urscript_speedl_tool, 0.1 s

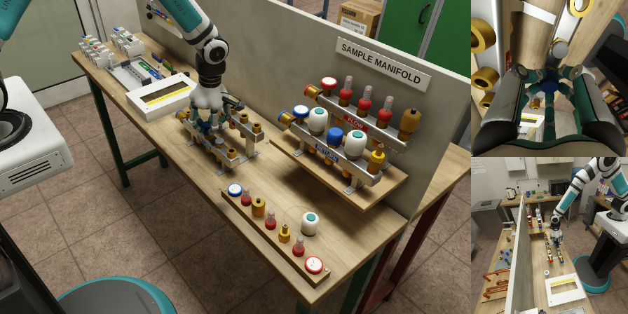R -91 652 848, -10 99 5, -99 -10 -5, 30, tips 0 -22 146, 21 -7 146, 13 18 145, -14 19 146, -22 -8 146. Base. Camera 768, -1 68 74, 100 2 0

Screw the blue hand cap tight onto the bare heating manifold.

speedl(in_tool([-0.001, 0.002, 0.004, 0.00, 0.00, 0.00]), a=5)
rq_move(232)
set_thumb([0.000, 0.000, 0.000])
set_index([-0.004, -0.002, -0.013])
set_middle([0.000, 0.000, 0.000])
set_ring([0.000, 0.000, 0.000])
set_little([0.000, 0.000, 0.000])
set_base([0.000, 0.000, 0.00])
